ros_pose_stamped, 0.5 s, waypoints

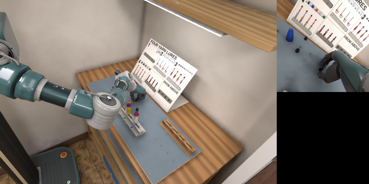R 624 -51 29, 0 -1 -100, 99 14 0, 18, tips 15 30 124, 24 63 125, 6 63 125, -10 40 66, -22 39 60. Camera 239 -706 750, 39 65 -66, 89 -44 10
pose: {position: {x: 0.6241, y: -0.0514, z: 0.0290}, orientation: {x: 0.657, y: 0.754, z: -0.003, w: 0.002}}
gripper: {position: 0.0178}
thumb: {thumb_x: 0.0149, thumb_y: 0.0304, thumb_z: 0.1241}
index: {index_x: 0.0236, index_y: 0.0633, index_z: 0.1252}
middle: {middle_x: 0.0060, middle_y: 0.0630, middle_z: 0.1250}
ring: {ring_x: -0.0096, ring_y: 0.0400, ring_z: 0.0658}
little: {little_x: -0.0215, little_y: 0.0388, little_z: 0.0595}

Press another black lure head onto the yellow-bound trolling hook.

pose: {position: {x: 0.6239, y: -0.0514, z: 0.0279}, orientation: {x: 0.657, y: 0.754, z: -0.003, w: 0.002}}
gripper: {position: 0.0035}
thumb: {thumb_x: 0.0150, thumb_y: 0.0373, thumb_z: 0.1242}
index: {index_x: 0.0237, index_y: 0.0545, index_z: 0.1253}
middle: {middle_x: 0.0060, middle_y: 0.0553, middle_z: 0.1250}
ring: {ring_x: -0.0097, ring_y: 0.0399, ring_z: 0.0658}
little: {little_x: -0.0213, little_y: 0.0387, little_z: 0.0595}
